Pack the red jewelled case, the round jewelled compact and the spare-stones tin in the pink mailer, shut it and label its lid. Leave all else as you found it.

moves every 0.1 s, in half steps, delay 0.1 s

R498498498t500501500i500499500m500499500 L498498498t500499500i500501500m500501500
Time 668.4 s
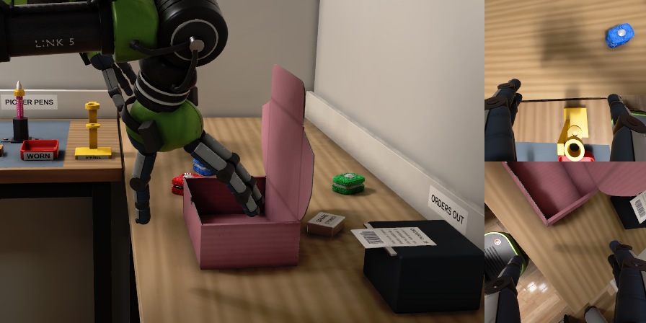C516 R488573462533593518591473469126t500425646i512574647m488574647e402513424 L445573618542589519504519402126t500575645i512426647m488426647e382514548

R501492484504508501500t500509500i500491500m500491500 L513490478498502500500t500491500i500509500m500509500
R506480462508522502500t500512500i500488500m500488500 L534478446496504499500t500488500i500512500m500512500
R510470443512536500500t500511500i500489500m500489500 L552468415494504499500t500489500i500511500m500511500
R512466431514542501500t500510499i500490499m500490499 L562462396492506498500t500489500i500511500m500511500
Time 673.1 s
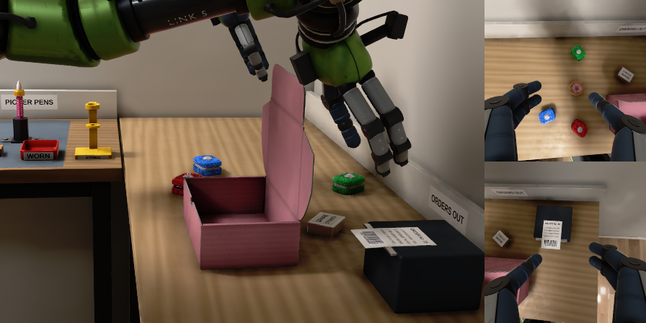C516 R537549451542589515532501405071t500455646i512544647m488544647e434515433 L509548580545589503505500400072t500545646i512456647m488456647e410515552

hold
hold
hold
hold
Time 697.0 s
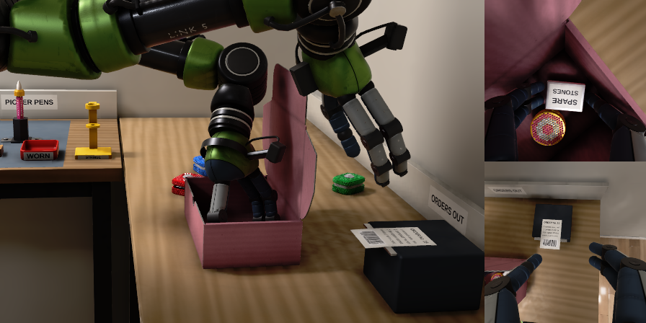C516 R537552451543589515532501405071t500455646i512544647m488544647e434518433 L505595496525595483444500417062t500539645i512461646m488460646e420516537

hold
L497494501m500498500
L497480501
L497458501t500501500m500500499
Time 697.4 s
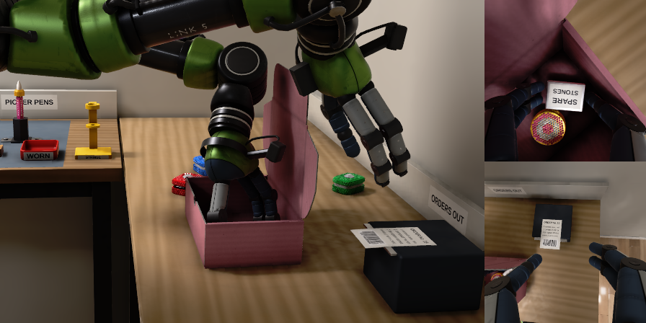C516 R537552451543589515532501405071t500455646i512544647m488544647e434518433 L505595496525595484444500417063t500539645i512461646m488458647e420516537

L498434499m500502500
L496410505500496500500t500502500i500499500
L491390514500490500500
L485392531501478498500
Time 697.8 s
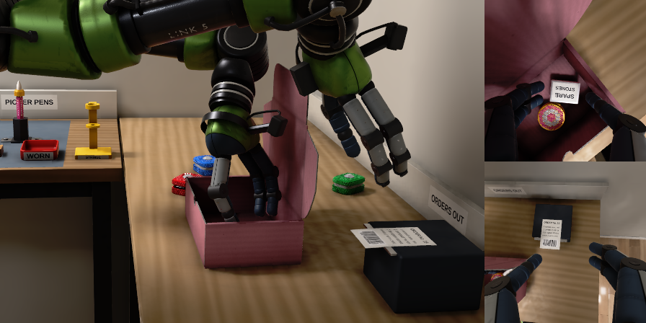C516 R537552451543589515532501405071t500455646i512544647m488544647e434518433 L505584496525595484445500417063t500540645i512461646m488459646e418517538

L477414545501466496500
L473446556501458496500
L471472562501452496500
L470488564499452496500
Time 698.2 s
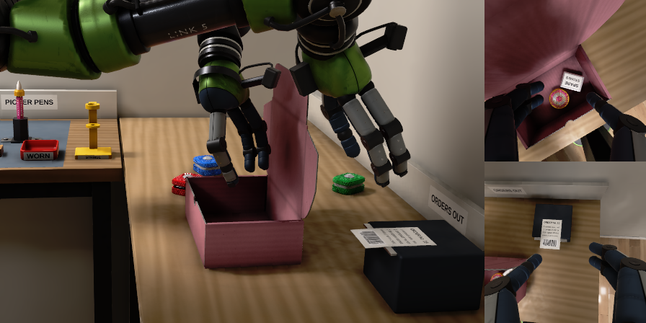C516 R537552451543589515532501405071t500455646i512544647m488544647e434518433 L502571503529595489461502408064t500541645i512460646m488460647e409519540

L470498566499450496500
L470502566502450494500
L472504564502450494500
L472504564502452494500
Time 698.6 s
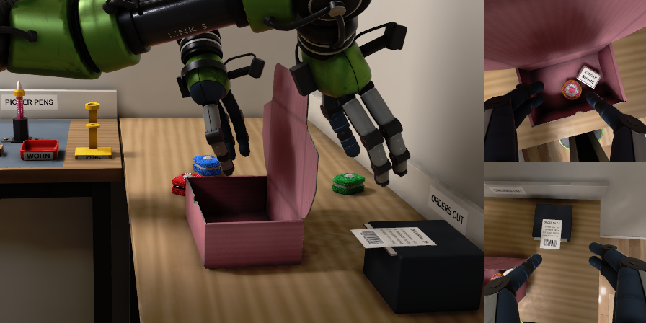C516 R537552451543589515532501405071t500455646i512544647m488544647e434518433 L498571514533594498488502401064t500541645i512460646m488460647e397520542

L472506564501452496500
L470506564501450496500
L470504564502450494500
L470504564502450494500
